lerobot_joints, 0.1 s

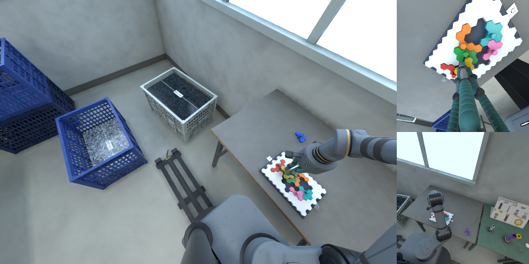R joints 36 -75 23 122 -11 42 36, 424 104 850, 0 0 -100, -13 -99 0, 12. Torso joints 686. Base. Camera -20 222 1504, 30 40 -86, 80 -60 0
{"j1.pos": 35.7, "j2.pos": -75.3, "j3.pos": 22.8, "j4.pos": 121.6, "j5.pos": -10.8, "j6.pos": 41.6, "j7.pos": 36.2, "grip.pos": 9, "t1.pos": 685.9, "forward.pos": 0.0, "left.pos": 0.0, "turn_left.pos": 0.0}

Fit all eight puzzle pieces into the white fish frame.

{"j1.pos": 36.1, "j2.pos": -75.8, "j3.pos": 24.3, "j4.pos": 122.2, "j5.pos": -10.0, "j6.pos": 38.9, "j7.pos": 36.9, "grip.pos": 0, "t1.pos": 685.9, "forward.pos": 0.0, "left.pos": -0.1, "turn_left.pos": 0.0}
